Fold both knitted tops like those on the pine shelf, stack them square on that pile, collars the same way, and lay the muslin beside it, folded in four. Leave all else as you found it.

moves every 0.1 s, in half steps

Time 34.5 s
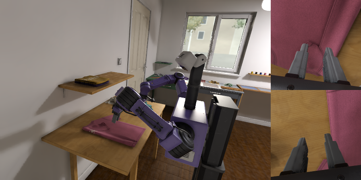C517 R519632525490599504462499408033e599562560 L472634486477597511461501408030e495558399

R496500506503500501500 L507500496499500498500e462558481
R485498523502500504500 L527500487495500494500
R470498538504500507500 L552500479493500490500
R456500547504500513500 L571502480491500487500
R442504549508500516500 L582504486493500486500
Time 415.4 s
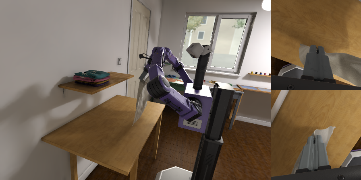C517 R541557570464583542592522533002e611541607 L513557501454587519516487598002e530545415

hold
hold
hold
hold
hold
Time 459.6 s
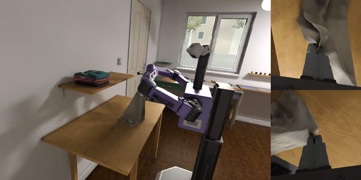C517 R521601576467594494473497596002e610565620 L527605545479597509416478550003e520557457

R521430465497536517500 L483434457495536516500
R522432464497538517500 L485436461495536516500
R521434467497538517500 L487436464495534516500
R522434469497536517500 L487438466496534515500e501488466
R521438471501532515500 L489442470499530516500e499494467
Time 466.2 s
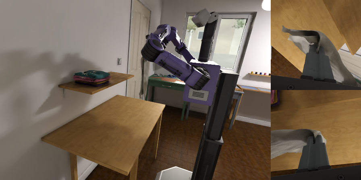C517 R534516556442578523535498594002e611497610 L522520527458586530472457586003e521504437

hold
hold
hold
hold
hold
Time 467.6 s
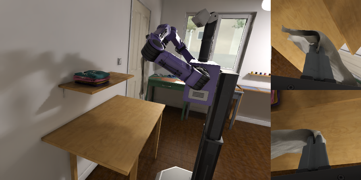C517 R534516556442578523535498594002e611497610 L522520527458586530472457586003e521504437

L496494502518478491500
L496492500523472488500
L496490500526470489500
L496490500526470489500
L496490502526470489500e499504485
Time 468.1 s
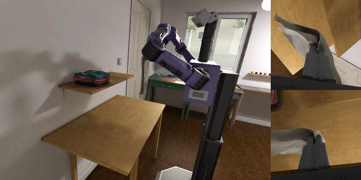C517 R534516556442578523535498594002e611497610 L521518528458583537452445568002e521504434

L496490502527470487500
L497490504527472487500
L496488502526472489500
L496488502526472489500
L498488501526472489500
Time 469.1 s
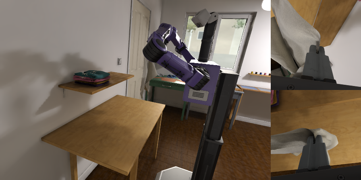C517 R534516556442578524536498593002e611497610 L520513529452572550422439514002e522504427

L498492501517482494500
hold
hold
hold
hold
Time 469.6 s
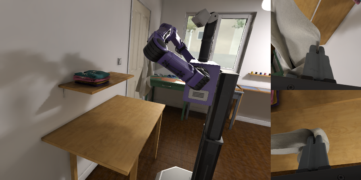C517 R534515556442578524536498593002e611497610 L520512529451571551420440506002e523503426

hold
hold
hold
hold
hold
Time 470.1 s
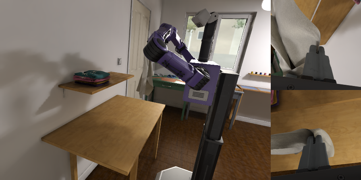C517 R534515556442578524536498593002e611497610 L520512529451571551420440506002e523503426

hold
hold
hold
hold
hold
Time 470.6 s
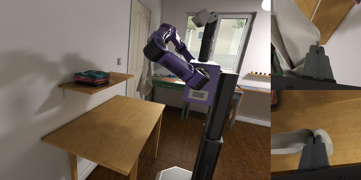C517 R534515556442578524536498593002e611497610 L520512529451571551420440506002e523503426

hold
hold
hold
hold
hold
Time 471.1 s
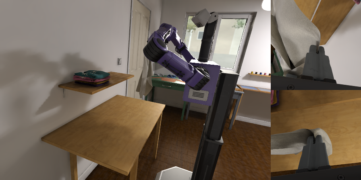C517 R534515556442578524536498593002e611497610 L520512529451571551420440506002e523503426

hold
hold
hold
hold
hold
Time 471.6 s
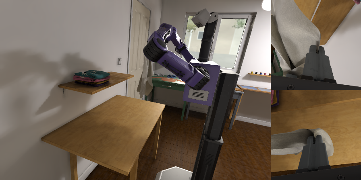C517 R534515556442578524536498593002e611497610 L520512529451571551420440506002e523503426

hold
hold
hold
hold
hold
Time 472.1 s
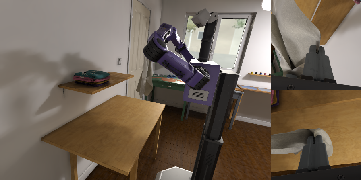C517 R534515556442578524536498593002e611497610 L520512529451571551420440506002e523503426

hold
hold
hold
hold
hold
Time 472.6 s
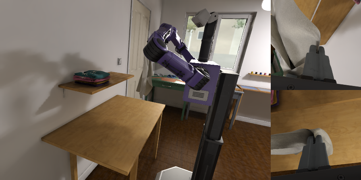C517 R534515556442578524536498593002e611497610 L520512529451571551420440506002e523503426

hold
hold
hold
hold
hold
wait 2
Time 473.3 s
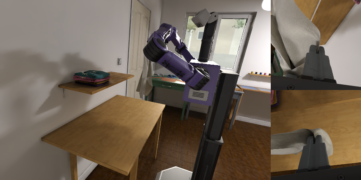C517 R534515556442578524536498593002e611497610 L520512529451571551420440506002e523503426

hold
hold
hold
R495500507494508492500 L500510504506498495500
R489500514486514485500 L500520509513496491500
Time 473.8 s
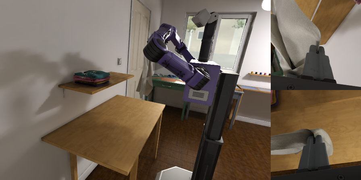C517 R534515557444580523538499593002e611497610 L520513529452570552419442504002e523503426

R485500519480518479500 L499528512519496488500
R483500520479520479500 L498528514519496488500
R483498520479520479500 L497528517519496488500
R485498519479520479500 L500528518519496488500e487532496
R486498521480520479500 L500528518519496488500e487534496
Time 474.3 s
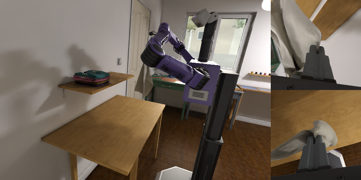C517 R530515561462591516552507585002e607496608 L520519533456566561414449493002e520509424

R486500521481520480500 L500528518519494488500e489532496
R485500519481520480500 L498526519519494488500
R485500519479520479500 L499526521519496488500
R486498521480520479500 L499526521519496488500
R484498521480520479500 L502528521519496488500
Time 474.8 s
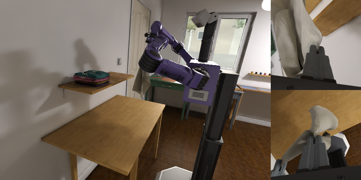C517 R527515566480598504566510575002e603496605 L519525538460560569410459483002e518516423

R484498521481520480500 L502526521519494488500
R486498521479520481500 L500526522519494488500
R486500521480520479500 L501526524518496487500
R484500521480520479500 L501526529516496487500e488534508
R483500520480520479500 L501526529517496489500
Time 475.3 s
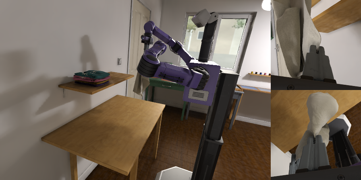C517 R523515570496599490578509562002e598496602 L520531544463554575408471475002e516522424

R483498520481520480500 L502526530519496488500
R485498519481520480500 L500526531519494488500
R486498521481520480500 L503526532519494488500
R486498521479520479500 L502524535519494488500
R486500521479520479500 L503526537519496488500
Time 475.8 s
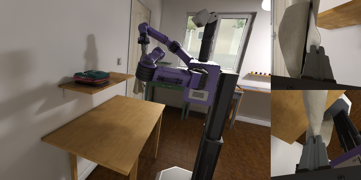C517 R520515575510596473588505547002e592496597 L520537551464546581407484467002e514529428

R486500521480518479500 L501526538519496488500
R485500519481518480500 L502524535517496489500e496540524
L503514523512496492500
R496498504495506494500
L501500502
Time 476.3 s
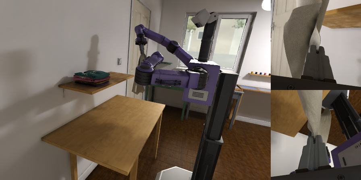C517 R517515578517591461592499538002e586496591 L520541557464540584407494464002e513535433

L502500499
hold
hold
hold
hold
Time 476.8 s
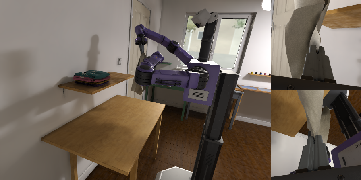C517 R517515578517591462592499538002e586496591 L520541557464540584407493464002e513536433

hold
hold
hold
hold
hold
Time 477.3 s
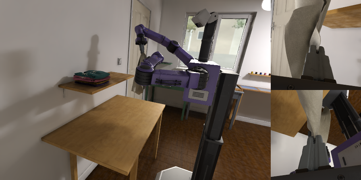C517 R517515578517591462592499538002e586496591 L520541557464540584407493464002e513536433

hold
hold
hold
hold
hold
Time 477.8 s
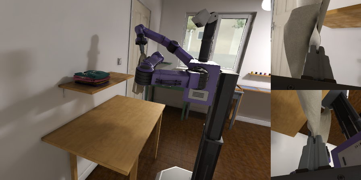C517 R517515578517591462592499538002e586496591 L520541557464540584407493464002e513536433

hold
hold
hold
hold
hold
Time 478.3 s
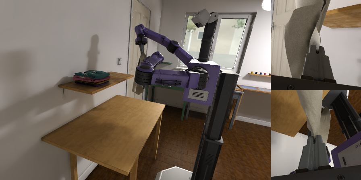C517 R517515578517591462592499538002e586496591 L520541557464540584407493464002e513536433

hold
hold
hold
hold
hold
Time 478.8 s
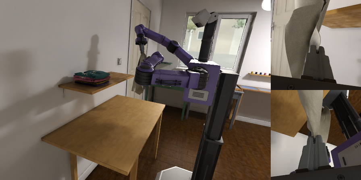C517 R517515578517591462592499538002e586496591 L520541557464540584407493464002e513536433

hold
R500498500501512497500e506496504 L496500497
R499498498500526496500e512494510 L492502497502500499500
R499498498501534493500 L490502498
R499500498501536493500 L490502498502500499500
R497500499501534493500 L490500498502500499500
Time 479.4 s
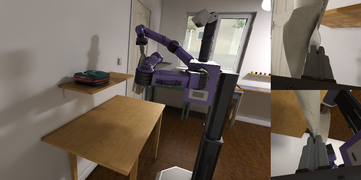C517 R517515577513590459598495521002e588496593 L519541557465539585407494464002e513536432

R498500501498536492500 L488502499
R497498499498536492500 L490502498502500499500
R499498498500536491500 L490502498
R499498498501534493500 L490502498502500499500
R499500498501534493500 L488502499502498499500
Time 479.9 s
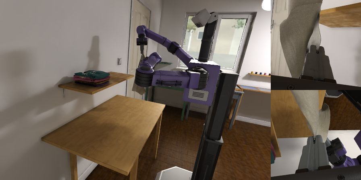C517 R517515577507590456599489493002e590498598 L516541557465538585407495464002e513537431

R499500498501534493500 L488502499
R499498498500536491500 L490502498501500497500
R500498500500536491500 L490502498502500499500
R500498500498536492500 L488500499502500499500
R499498498499534494500 L489502501502500499500
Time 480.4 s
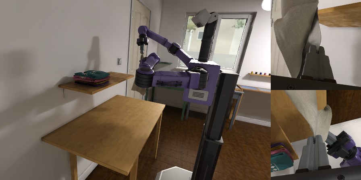C517 R516515577500589455592483466002e593500602 L514542557465537586407497463002e514538430

R499498498496534493500 L489502501
R499498498495534494500 L489502501502498499500
R500500500495534494500 L488502499502498499500
R500500500495534494500 L488502499
R499498498495536494500 L489502501501500497500
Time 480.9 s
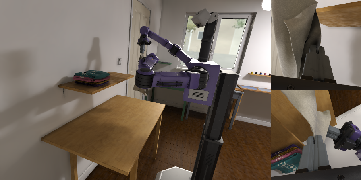C517 R516515577492588453579477443002e596503606 L511542557465536586407498463003e514539429

R499498498493536495500 L489502501
R499498498494536496500 L488502499502500499500
R499500498496534496500 L488502499502500499500
R499498498495534494500 L487502502502498499500
R499498498495534494500 L487500502502498499500
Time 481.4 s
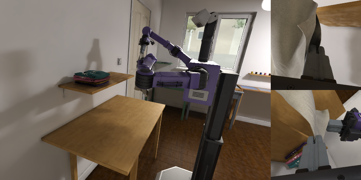C517 R516515576482586453559471425002e600505610 L508542557465536587407500463003e514539429

R500498500495534494500 L487502502
R500500500495534494500 L489502501502500499500
R500498500495534494500 L489502501
R500498500496524497500 L491500500
R500498500
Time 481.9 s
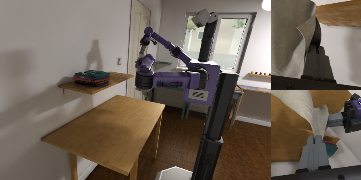C517 R515515576474585455536465413002e603507613 L506543558465535587407501462003e514540428

hold
hold
hold
hold
hold
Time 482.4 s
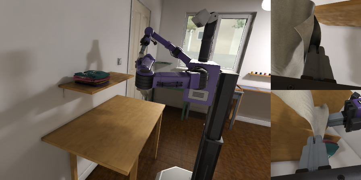C517 R515515576473585455535465413002e604507613 L506543558465535587407501462003e514540428

hold
hold
hold
hold
hold
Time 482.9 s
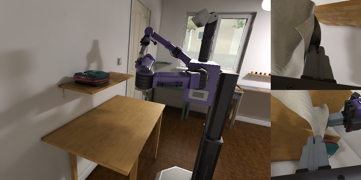C517 R515515576473585455536465413002e604507613 L506543558465535587407500462003e514540428

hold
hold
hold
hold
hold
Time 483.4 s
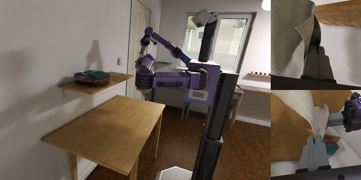C517 R515515576473585455536465413002e604507613 L506543558465535587407500462003e514540428

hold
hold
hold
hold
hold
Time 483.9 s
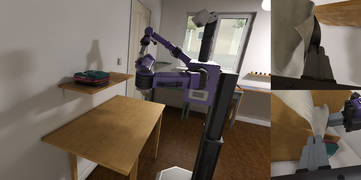C517 R515515576473585455536465413002e604507613 L506543558465535587407500462003e514540428

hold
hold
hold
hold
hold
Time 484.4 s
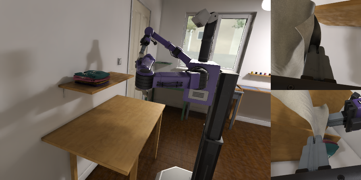C517 R515515576473585455536465413002e604507613 L506543558465535587407500462003e514540428

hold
L499504498500500500506
L498506496500500500511
L496506493
L498502492
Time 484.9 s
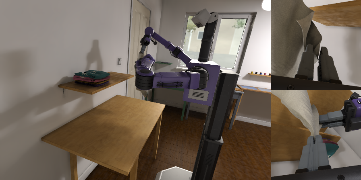C517 R515515576473585455536465413002e604507613 L505543557465535587407500462014e514540428

R499500498499500498500 L500500487e503508492
L503498483
L505494475
L510494470
L514492466
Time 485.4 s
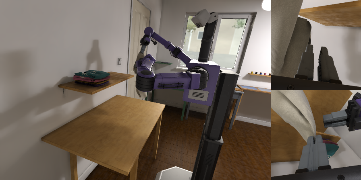C517 R515515576474585455535465413002e603507612 L506543553465535587407500462014e515541423

L517494467
L519494470
L518496478500500500524
L517498485
L518500491500500500540
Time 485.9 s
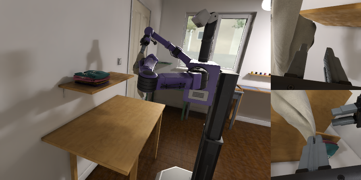C517 R515515576474585455535465413002e603507612 L510542547465535587407501462038e516540418

L514500493500500500524
L515502495500500500528
L513504494
L513506494
hold
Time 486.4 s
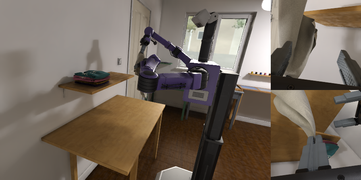C517 R515515576474585455535465413002e603507612 L513542545465535587407501462085e517540417

hold
hold
hold
hold
hold
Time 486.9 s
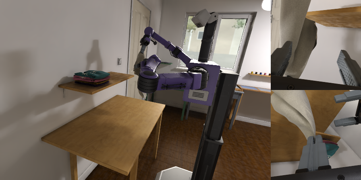C517 R515515576474585455535465413002e603507612 L514543545465535587407501462085e517540416

hold
hold
hold
hold
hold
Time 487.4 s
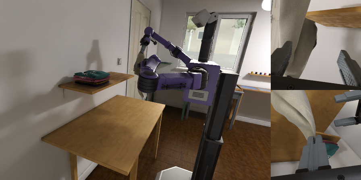C517 R515515576474585455535465413002e603507612 L514543545465535587407501462085e517540416

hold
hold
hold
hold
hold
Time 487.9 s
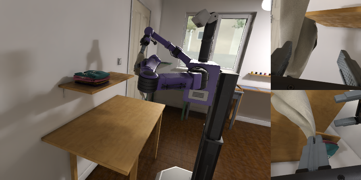C517 R515515576474585455535465413002e603507612 L514543545465535587407501462085e517540416

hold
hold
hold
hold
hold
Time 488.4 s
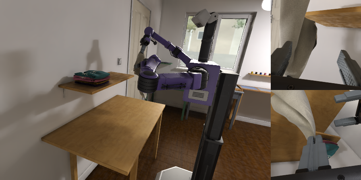C517 R515515576474585455535465413002e603507612 L514543545465535587407501462085e517540416

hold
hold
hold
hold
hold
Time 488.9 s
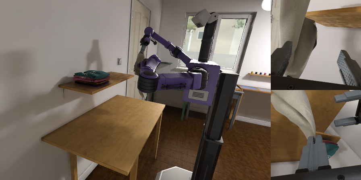C517 R515515576474585455535465413002e603507612 L514543545465535587407501462085e517540416

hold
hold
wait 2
R502500499500488500500 L498502501500510500500
R502500499500478500500 L496506502499522498497
R500500500500470500500 L492508502500530500500
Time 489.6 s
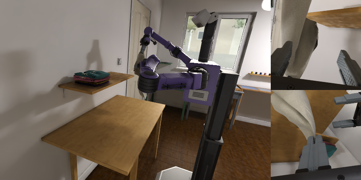C517 R515515576476585453541465416002e602507612 L513543545470535589405501468082e517540415

R499500498500470500500 L491506500500532500500
R499500498500470500500 L491506500500530500500e506498481
R500498500500470500500 L491504500500530500500e504498487
R501500502500470500500 L492506502500530500500e502504495
R500500500500470500500 L490506503500532500496
